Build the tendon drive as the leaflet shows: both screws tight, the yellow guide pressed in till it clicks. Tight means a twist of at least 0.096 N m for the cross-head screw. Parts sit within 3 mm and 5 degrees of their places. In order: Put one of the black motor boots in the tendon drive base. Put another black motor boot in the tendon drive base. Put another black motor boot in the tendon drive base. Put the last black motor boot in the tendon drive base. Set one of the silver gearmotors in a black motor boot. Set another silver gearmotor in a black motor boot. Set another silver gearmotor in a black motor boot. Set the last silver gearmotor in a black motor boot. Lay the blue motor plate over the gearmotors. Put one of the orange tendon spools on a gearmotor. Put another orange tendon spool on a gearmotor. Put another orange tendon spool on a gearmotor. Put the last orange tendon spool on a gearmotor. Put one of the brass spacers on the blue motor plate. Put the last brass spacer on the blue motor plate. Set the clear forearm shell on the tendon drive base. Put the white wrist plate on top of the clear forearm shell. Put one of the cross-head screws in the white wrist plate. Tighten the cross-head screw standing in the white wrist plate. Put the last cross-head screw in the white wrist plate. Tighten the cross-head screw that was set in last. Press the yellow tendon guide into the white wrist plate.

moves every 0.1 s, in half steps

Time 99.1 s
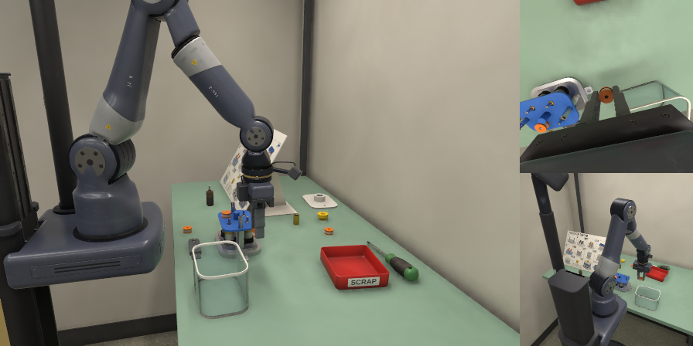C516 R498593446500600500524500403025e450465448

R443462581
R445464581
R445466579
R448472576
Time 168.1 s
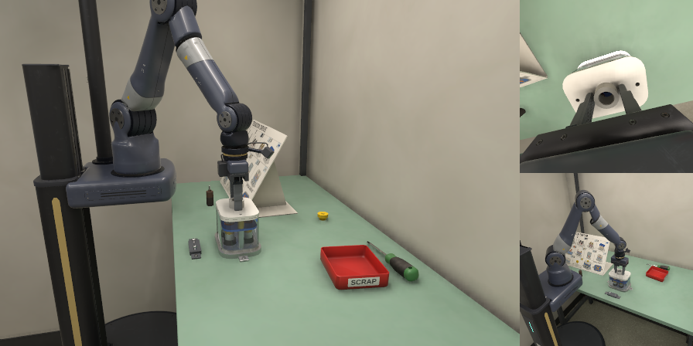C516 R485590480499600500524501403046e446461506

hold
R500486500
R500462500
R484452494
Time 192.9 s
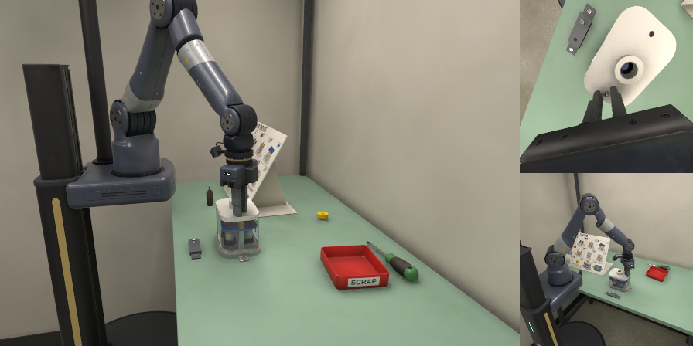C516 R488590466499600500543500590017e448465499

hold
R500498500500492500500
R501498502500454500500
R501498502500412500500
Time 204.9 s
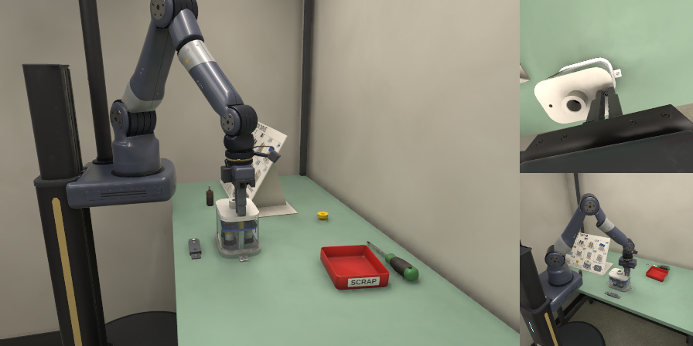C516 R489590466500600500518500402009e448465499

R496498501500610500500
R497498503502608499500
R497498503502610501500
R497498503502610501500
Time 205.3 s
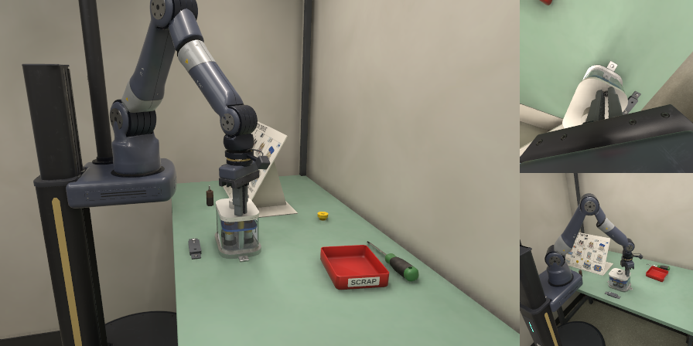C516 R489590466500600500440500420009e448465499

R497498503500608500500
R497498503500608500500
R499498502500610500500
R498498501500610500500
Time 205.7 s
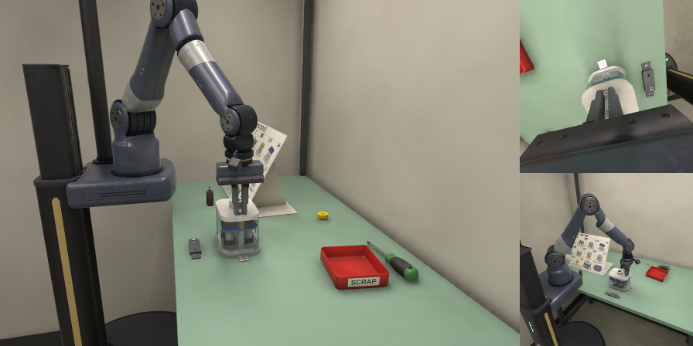C516 R489590467499600501401499488009e448465499

R498498499500610500500
R498498499500610500500
R496498499500610500500
R496498501500610500500
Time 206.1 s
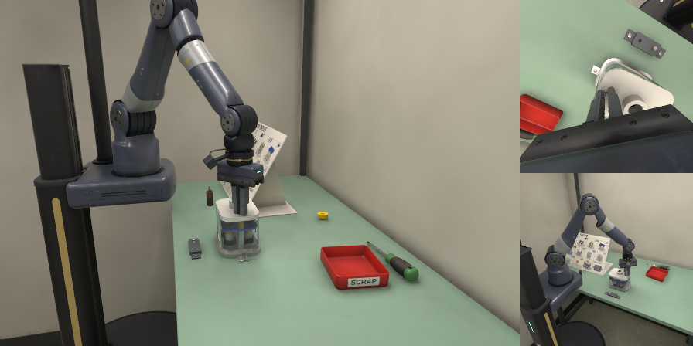C516 R489590466500600501423499564009e448465499

R496498501501610502500
R496498501501610502500
R497498503500610500500
R499498502500610500500
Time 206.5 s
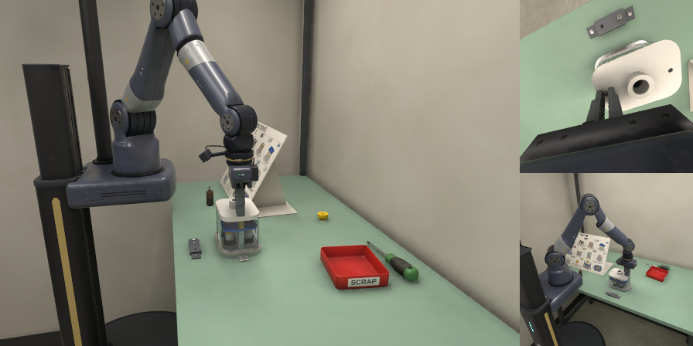C516 R489590466500600500495500600010e448465499

R499498502500602500500
R499498502500564500500
hold
hold
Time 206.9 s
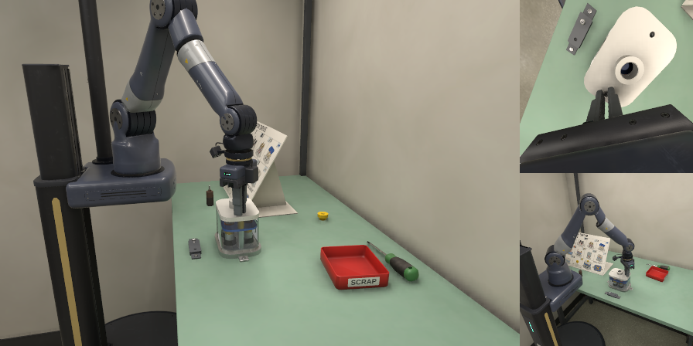C516 R488590466499600500542500591009e447465499

R501500502500500500500
hold
hold
R501500502500500500510
R501500502500500500509
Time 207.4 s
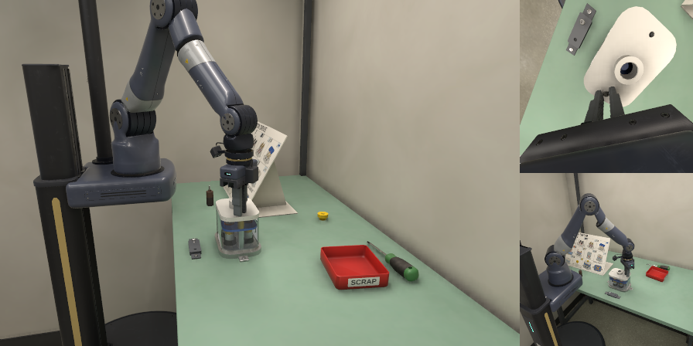C516 R489590466499600500542500591018e448465499

hold
R498498501
R498494501
R494474502500496500500
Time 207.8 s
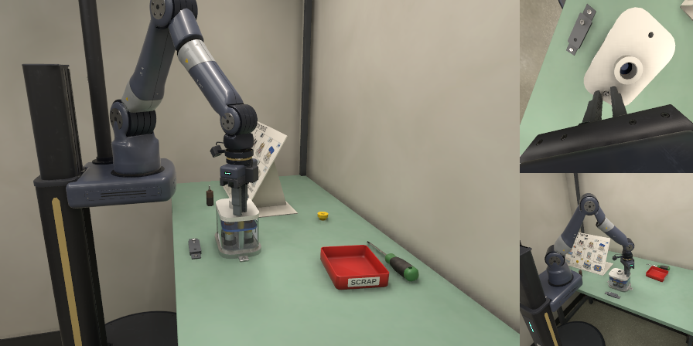C516 R488589467499600500542500591018e447465500

R486454504500490500500
R457460516500484500500
R426480526500480500513
R409500531500478500500
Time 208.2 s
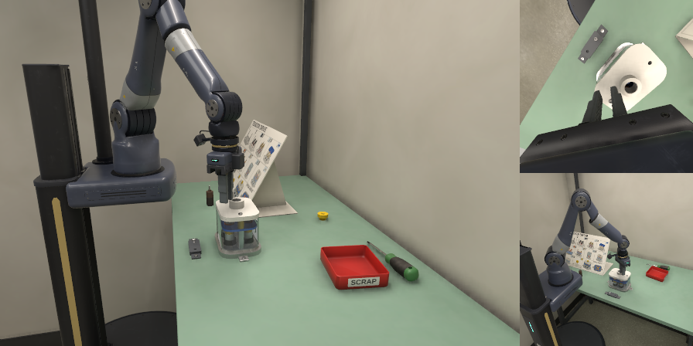C516 R477582470500600500530500595023e439459504

R407516533500478500500
R415536531500478500500
R424552526500476500500
R441570520500476500500
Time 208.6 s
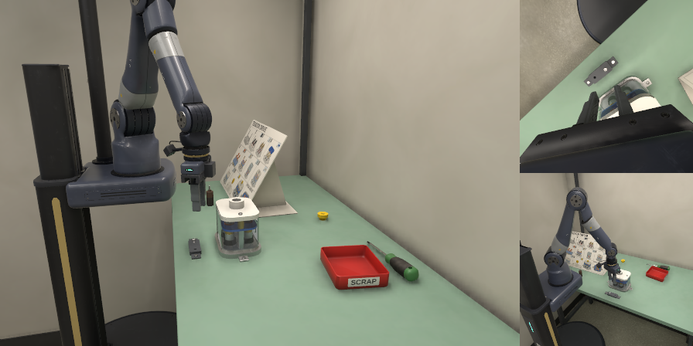C516 R460591477500600500513500599031e434456504

R462578512500480500500
R479568508500484500500
R492546502498490501500
R499522502498496501500
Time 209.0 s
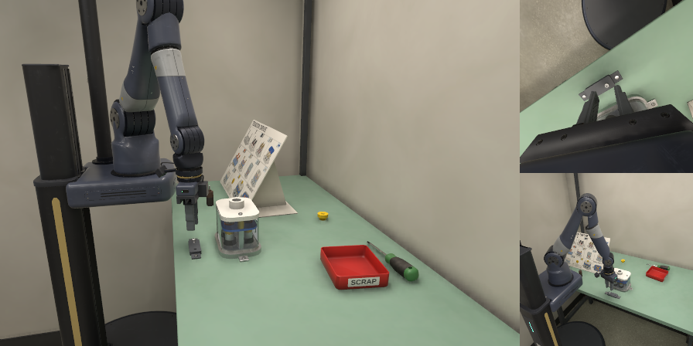C516 R456604478500600500503500600031e440464495

R501506502500498500500
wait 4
R500500500
hold
R500500500
R500500500
hold
hold
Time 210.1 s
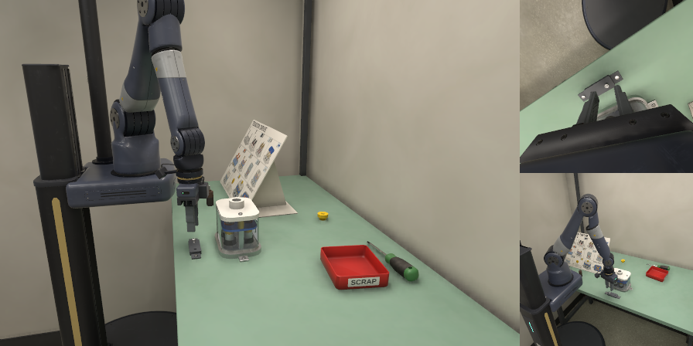C516 R456604478500600500502500600031e441464494

R501522502
R499542502501500502500
R499544502
R500532500
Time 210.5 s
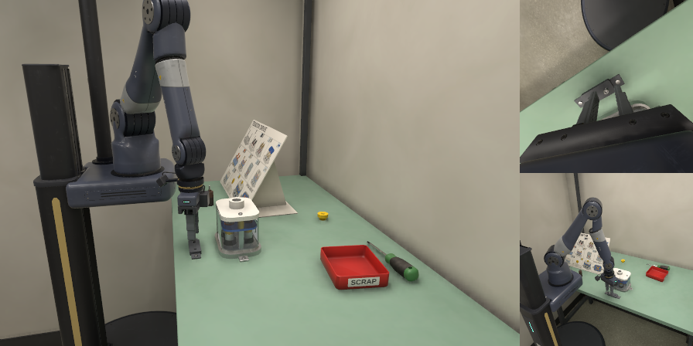C516 R456611478499600501502499600031e445470490

R500518500
hold
hold
R500498500500500500469
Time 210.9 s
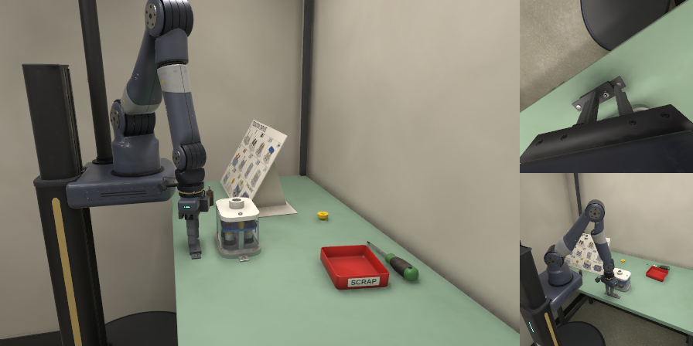C516 R456614478499600500502500600031e447472488

hold
hold
hold
hold
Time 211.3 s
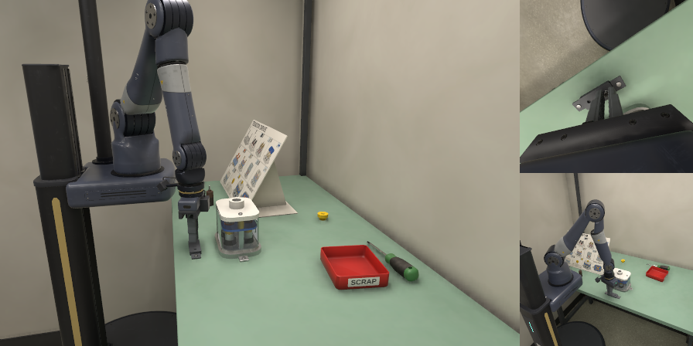C516 R456614478499600500502500600010e447472488

hold
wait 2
R499482502500482500500
R501466502500460500500
R501460502500434500500
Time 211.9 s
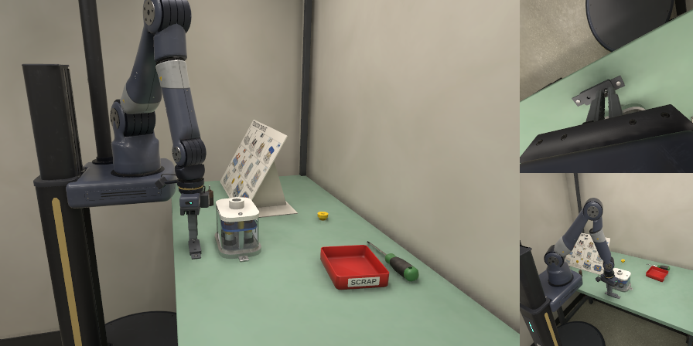C516 R456610478499600500488500599010e445469491

R501464502500412500500
R502468501500402500500
R505470503500400500500
R505470503498400501500
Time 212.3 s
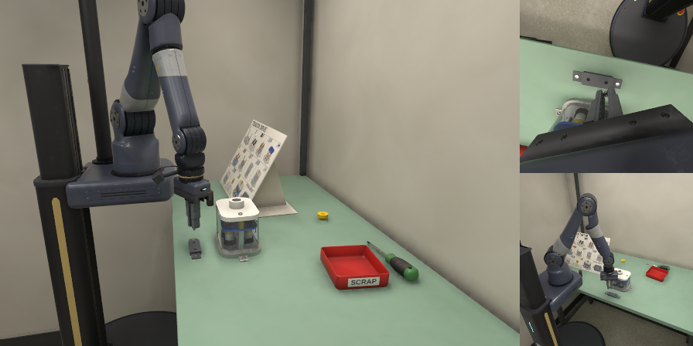C516 R457603478500600500427500568010e440463496

R505470505499400502500
R508472506501400502500
R510472506500400500500
R510474506500400500500
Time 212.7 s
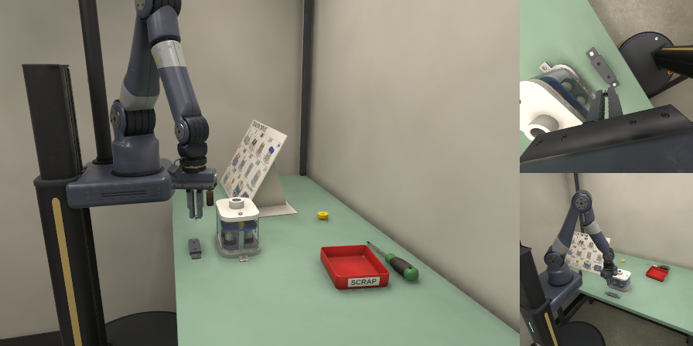C516 R459596479500600499400500499010e437459501

R510474508500400500500
R513474509500400500500
R513476509498400501500
R515478508498400501500
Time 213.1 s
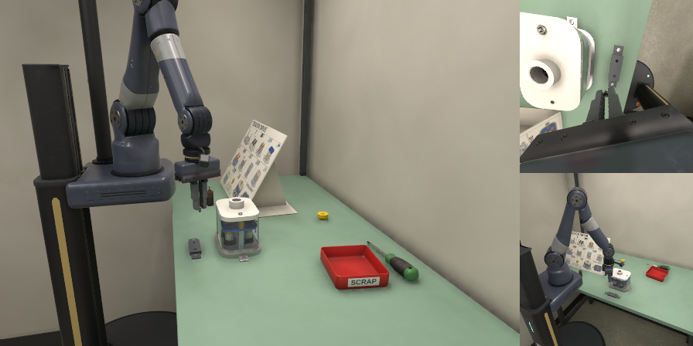C516 R461591481500600499428500431010e435456506

R517478510500402500500
R518478512501400502500
R518480512500398500500
R520480511500400500500
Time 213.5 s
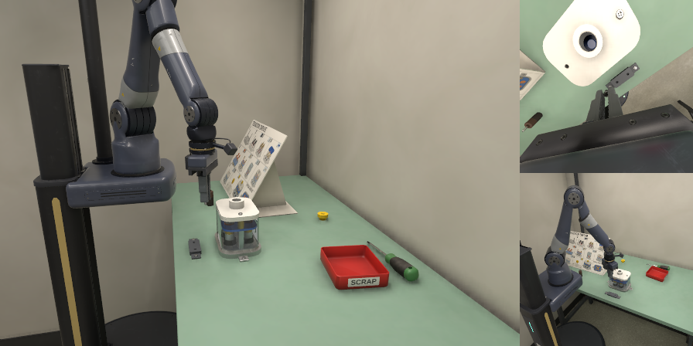C516 R465587483501600500494500400010e433454510

R520482513500398500500
R520482513500400500500
R523482515500400500500
R524484514498400501500
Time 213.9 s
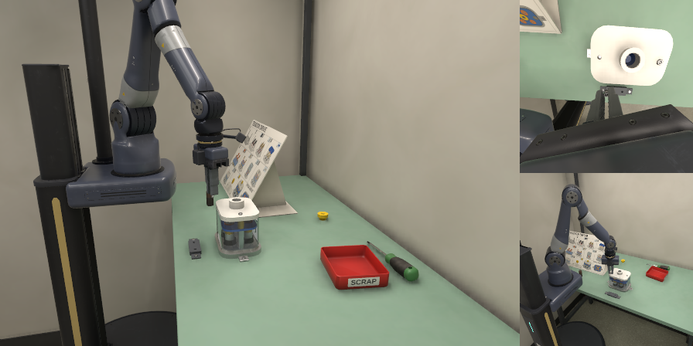C516 R470583486501600501565500424010e432453513

R525486516498400501500
R525486516500400500500
R525486516500400500500
R527486516500400500500
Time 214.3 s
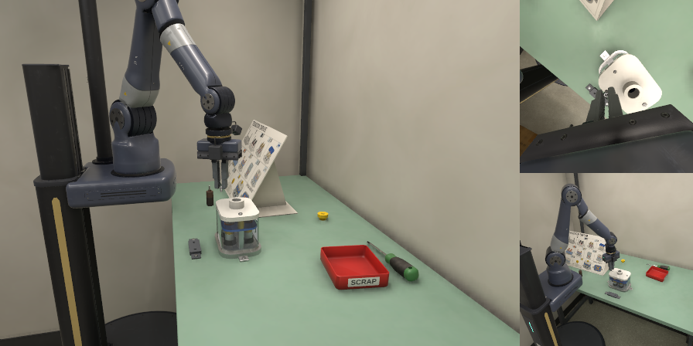C516 R475580489500600501599500489010e433453516

R527486516500400500500
R523492515500400500500
R518498512500406500500
R515512508500438500500
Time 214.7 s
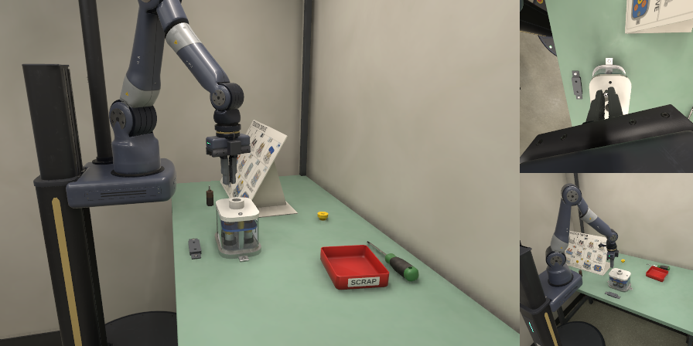C516 R480578492499600501581500558010e435453518

R512522507500470500500
R507518504500490500500
hold
hold
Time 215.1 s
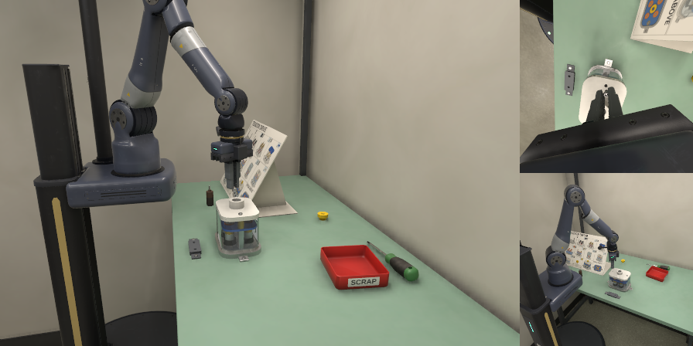C516 R482581493499600501572500569010e438454517

hold
R498516501
R500530500
R499530498500498500500
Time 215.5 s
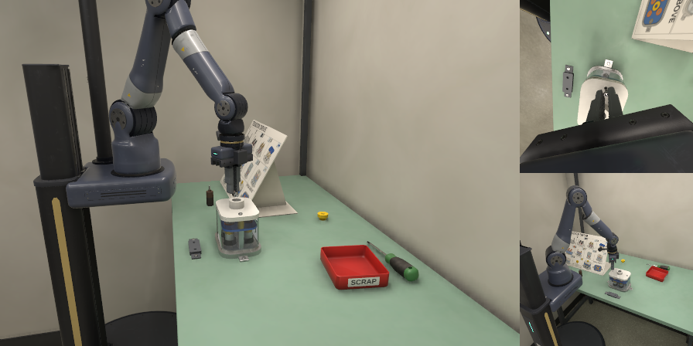C516 R482585493499600501572500569010e441456515

R499520498
R498514501
R498514501
R498512501
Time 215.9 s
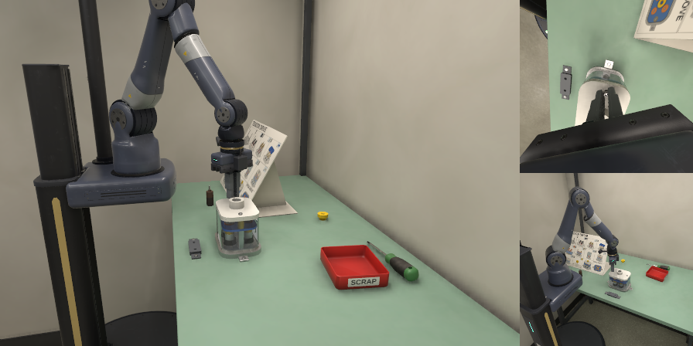C516 R482589493499600501572500570010e444458514

R498510501
hold
R500504500
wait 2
R500504500500546500500
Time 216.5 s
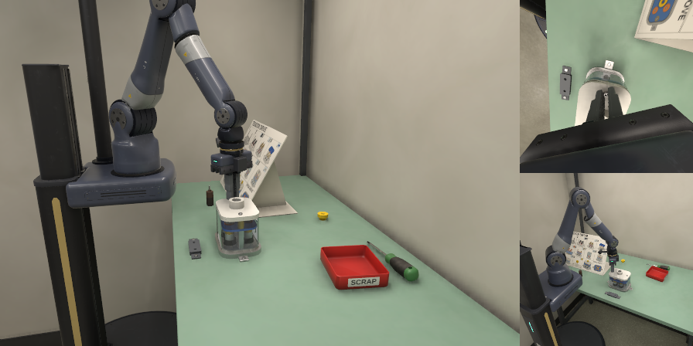C516 R482589493499600500574500567010e444458513

R500504500500592500500
R500504500500608500500
R500504500500610500500
R500504500500610500500
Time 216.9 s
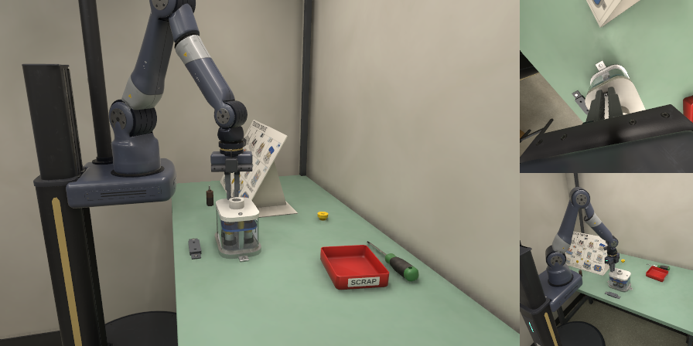C516 R482589493499600500600501493010e444458513

R500504500500612500500
R500504500500610500500
R500504500500610500500
R498504501500610500500
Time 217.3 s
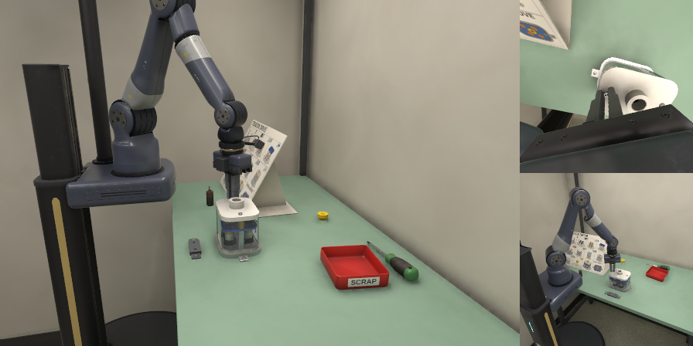C516 R482589493500600500571500430010e444458513

R498504501500610500500
R498502501502610499500
R498502501502610499500
R498502501501612502500
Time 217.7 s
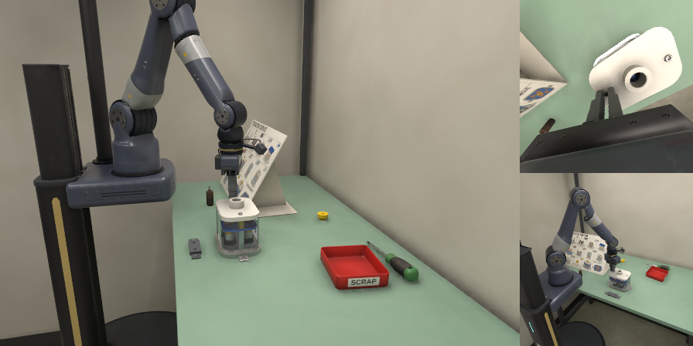C516 R482589493500600500487500401010e444458513

R498502501501610502500
R498502501502610499500
R499502502502610499500
R499502502500608500500
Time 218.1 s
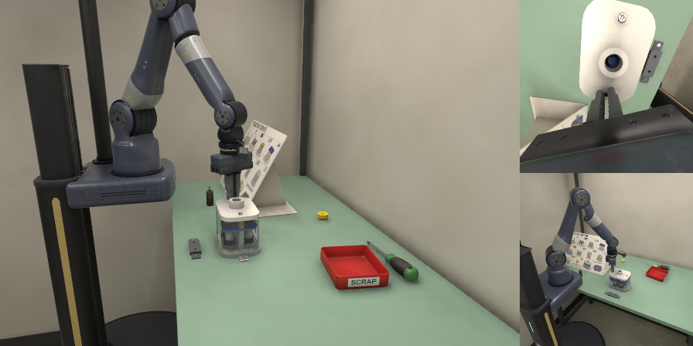C516 R482589493500600500418500442010e444458513

R499502502500610500500
R499502502502610499500
R499502502502610499500
R499502502500610500500
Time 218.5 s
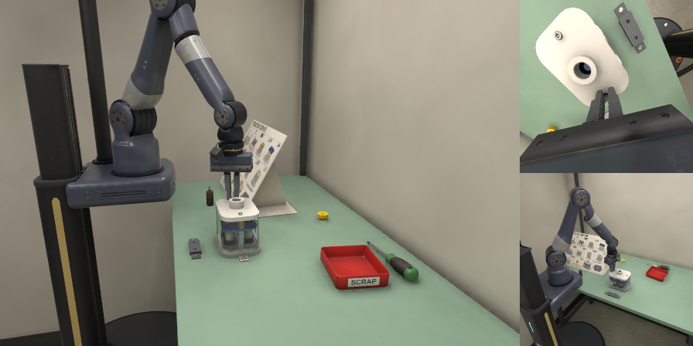C516 R482590493500600500402500520010e444458513

R499502502500610500500
R501502502502610499500
R501502502502610499500
R501502502502610499500
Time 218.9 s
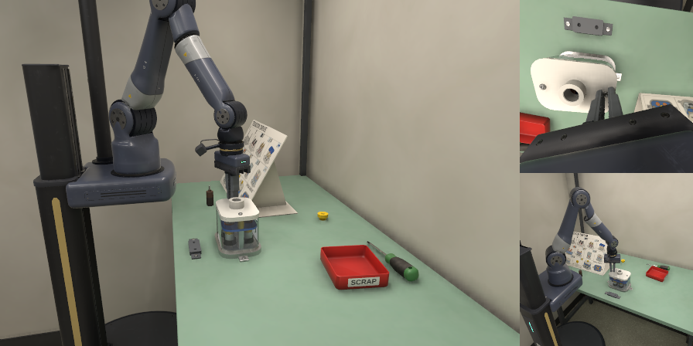C516 R482590493499600500448500585010e444458513

R501502502500608500500
R501502502500610500500
R501502502500604500500
R501502502502564499500
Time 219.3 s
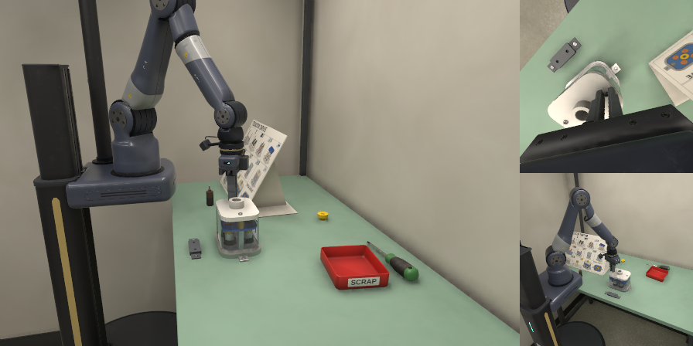C516 R482590493499600500520500598010e444458513

R501502502502524499500
hold
R501502502500500500500
hold
R501502502500500500510
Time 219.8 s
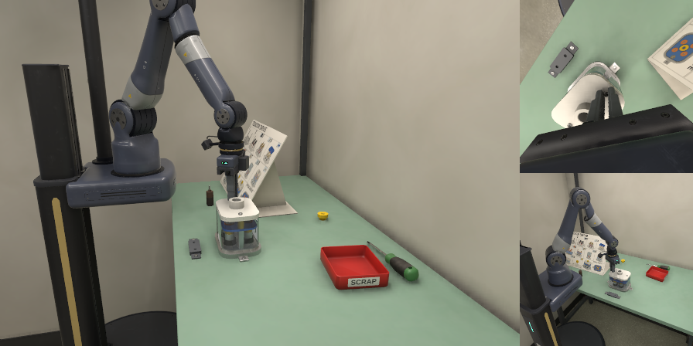C516 R482590493499600500524500597010e444458513

R501502502500500500507
R500500500
hold
R500498500500492500500
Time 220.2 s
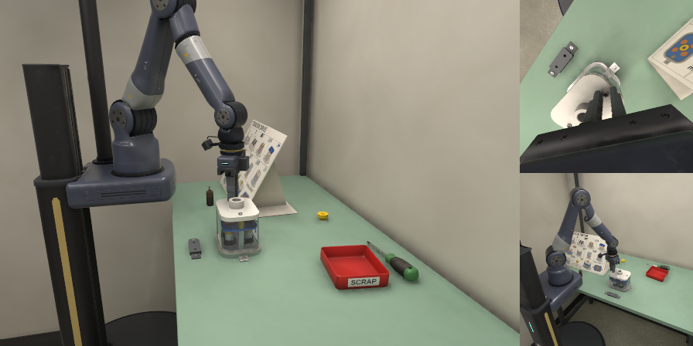C516 R482590493499600500524500597017e445458513

R500500500500454500500
R498500501500414500500
R498500501500394500500
R500498500500390500500
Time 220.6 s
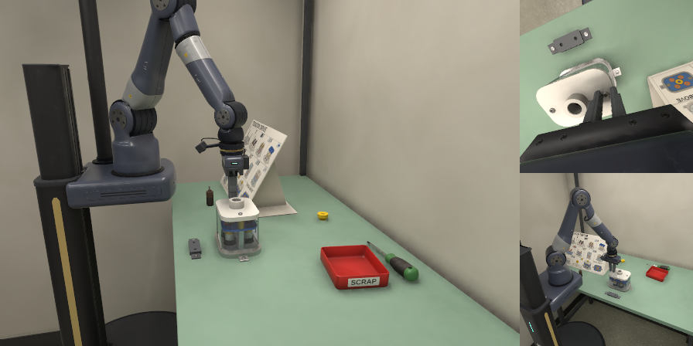C516 R482590493499600500471500596017e445458513

R500498500500390500500
R498500501500388500500
R498500501500390500500
R500500500500390500500
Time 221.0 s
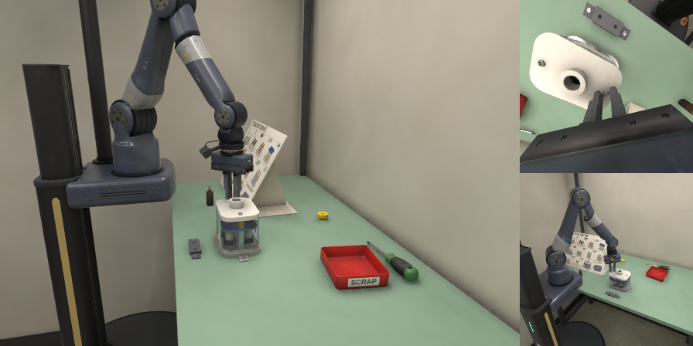C516 R482590493499600500410499543017e444458513

R500498500500390500500
R498500501500390500500
R498500501500392500500
R500500500500390500500
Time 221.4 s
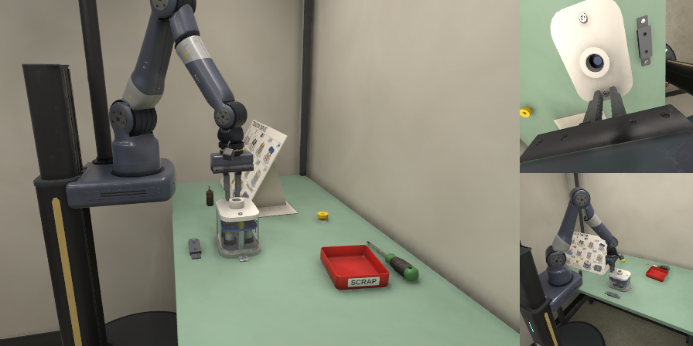C516 R482590493499600500407500463017e444458513

R500498500500390500500
R500498500500390500500
R498500501500388500500
R498500501500390500500
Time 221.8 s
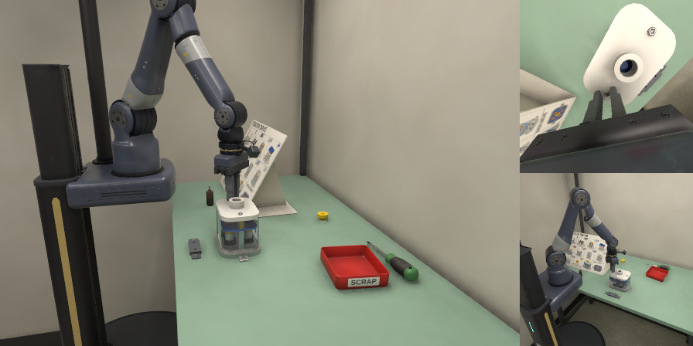C516 R482590493500600500465500406017e444458513

R500500500500392500500
R499498498500390500500
R498498499500390500500
R498500501500390500500
